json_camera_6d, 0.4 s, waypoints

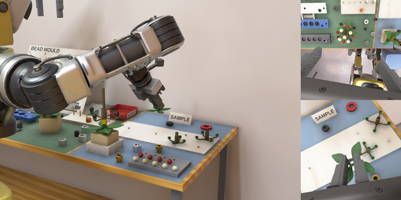R 28 16 1332, 42 63 65, 72 20 -66, 13. L -358 -309 1373, 0 96 28, 74 19 -65, 110. Base. Camera 527, 0 -96 -28
{"right": {"position": [0.028, 0.016, 1.332], "rotation": [0.547, -0.749, 0.373, 0.722, 0.197, -0.664], "gripper": 0.013}, "left": {"position": [-0.358, -0.309, 1.373], "rotation": [0.672, -0.203, 0.712, 0.740, 0.189, -0.645], "gripper": 0.110}, "base": [0.000, 0.000, 0.000]}

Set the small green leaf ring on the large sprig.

{"right": {"position": [-0.086, -0.050, 1.236], "rotation": [0.550, -0.746, 0.376, 0.721, 0.196, -0.665], "gripper": 0.010}, "left": {"position": [-0.358, -0.309, 1.373], "rotation": [0.673, -0.203, 0.712, 0.740, 0.189, -0.645], "gripper": 0.110}, "base": [0.000, 0.000, 0.000]}
